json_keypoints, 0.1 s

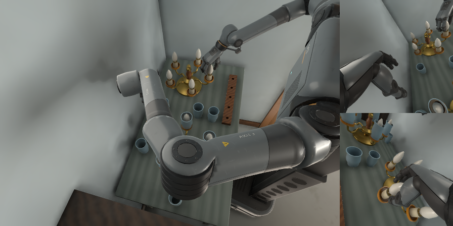R 468 -271 177, 0 -2 -100, 63 77 -1, 44, tips 17 17 124, 26 77 125, 6 77 125, -13 40 66. L 630 136 364, 0 0 -100, -62 78 0, 76, tips 16 0 124, 28 -93 125, 6 -93 125, -13 -40 67. Base. Camera 252 499 1018, 30 -42 -86, -89 -46 -8
{"right": {"points": [467.6, -268.6, 296.6, 447.8, -295.2, 176.9, 488.1, -246.0, 176.2], "thumb": [16.8, 16.7, 123.8], "index": [26.2, 76.5, 124.5], "middle": [5.6, 76.9, 124.6], "ring": [-13.1, 40.3, 66.4]}, "left": {"points": [630.4, 136.6, 483.7, 600.4, 173.8, 363.6, 660.1, 98.5, 363.8], "thumb": [16.3, -0.2, 123.5], "index": [27.8, -92.7, 124.9], "middle": [5.6, -93.0, 124.9], "ring": [-13.1, -40.2, 66.6]}, "base": [0.0, 0.0, 0.000]}

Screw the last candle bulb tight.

{"right": {"points": [469.2, -269.4, 297.4, 459.0, -301.8, 178.0, 479.6, -241.2, 176.9], "thumb": [16.9, 16.6, 123.8], "index": [25.9, 77.2, 124.5], "middle": [5.6, 77.2, 124.6], "ring": [-13.3, 40.1, 66.1]}, "left": {"points": [630.4, 137.0, 483.7, 600.5, 174.0, 363.6, 660.1, 98.8, 363.9], "thumb": [16.5, -0.3, 123.5], "index": [27.8, -92.4, 124.8], "middle": [5.6, -92.5, 124.9], "ring": [-13.3, -39.9, 66.2]}}
